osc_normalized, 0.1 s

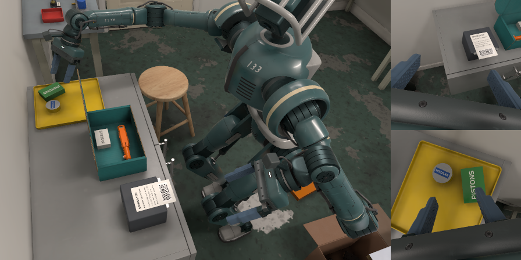R 671 -301 100, 44 29 -85, 56 -83 0, 61. L 325 399 258, 74 -20 -64, -37 -91 -15, 110. Base. Camera 590 692 906, -29 -59 -76, -94 33 11

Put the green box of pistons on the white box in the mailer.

[0.046, -0.042, -0.008, 0.006, -0.005, -0.039, -0.12, 0.000, 0.000, 0.000, 0.000, 0.000, 0.000, -1.00, 0.000, 0.000, 0.000]
